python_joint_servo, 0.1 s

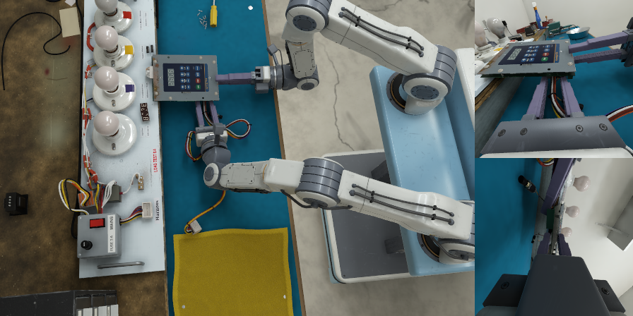R joints 24 65 131 -22 -104 -103, 769 -304 933, 100 -4 -1, 2 13 99, 17. L joints -22 78 60 103 62 34, 818 -253 908, 11 -97 -22, -99 -8 -13, 25. Torso joints 720. Camera 797 260 2021, -5 -29 -96, -100 9 2
right.servo_j([0.417, 1.134, 2.279, -0.389, -1.810, -1.804])
right.gripper.move(0.017)
left.servo_j([-0.377, 1.359, 1.049, 1.792, 1.082, 0.598])
left.gripper.move(0.025)
torso.move(0.720)

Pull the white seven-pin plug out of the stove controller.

right.servo_j([0.414, 1.125, 2.282, -0.383, -1.797, -1.798])
right.gripper.move(0.000)
left.servo_j([-0.377, 1.365, 1.043, 1.791, 1.084, 0.598])
left.gripper.move(0.000)
